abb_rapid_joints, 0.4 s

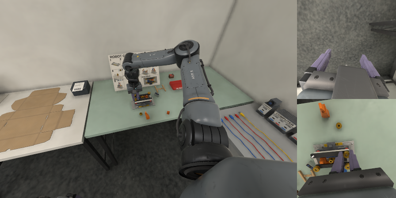R joints 8 108 -26 92 -72 18 155, 322 -654 890, 0 0 -100, 91 41 0, 20. L joints 27 -12 -37 83 18 -114 22, 488 -49 775, 0 0 -100, 0 -100 0, 94. Torso joints 309. Base. Head -84 44. Camera 169 -82 1446, 8 -72 -69, -99 -10 0
T_ROB_R: MoveAbsJ [7.9,108.5,-26.0,92.1,-71.8,17.7,155.3], vmax, fine, tool0;
T_ROB_R: g_MoveTo 19.6;
T_ROB_L: MoveAbsJ [27.4,-12.5,-37.1,83.5,18.0,-113.6,21.7], vmax, fine, tool0;
T_ROB_L: g_MoveTo 94.0;
Set_torso [308.8];
Set_base [0.0,0.0,0.0];
Set_head [-84.0,43.9];

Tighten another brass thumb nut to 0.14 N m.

T_ROB_R: g_MoveTo 31.2;
